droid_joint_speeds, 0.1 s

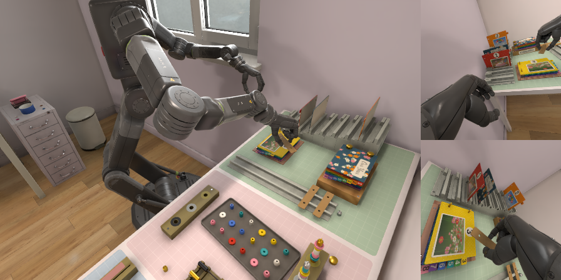R joints 16 69 -44 106 16 -43 56, 445 -409 90, 15 -15 -98, 99 -2 15, 10, tips 15 29 124, 15 63 125, 6 43 72, -10 40 64, -22 39 58. L joints 41 21 -58 86 52 -44 16, 491 -41 116, -6 -37 -93, -80 58 -18, 31, tips 15 -24 124, 21 -70 125, 4 -69 125, -12 -70 122, -28 -72 109. Torso joints 392. Base. Camera 1 -998 644, 21 77 -60, 95 -31 -7

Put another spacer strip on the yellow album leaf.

[0.58, -0.23, -0.53, -0.26, 0.51, 0.61, -1.06, 0.93, 0.000, 0.000, 0.000, 0.000, 0.000, 0.000, 0.000, 0.000, 0.000, 0.000, 0.000, 0.000, 0.000, 0.000, 0.000, 0.00, 0.00, 0.00, 0.00, 0.00, 0.00, 0.00, 0.68, 0.000, 0.000, 0.000, 0.000, 0.000, 0.000, 0.000, 0.000, 0.000, 0.000, 0.000, 0.000, 0.000, 0.000, 0.000, 0.002, 0.000, 0.000, 0.00]
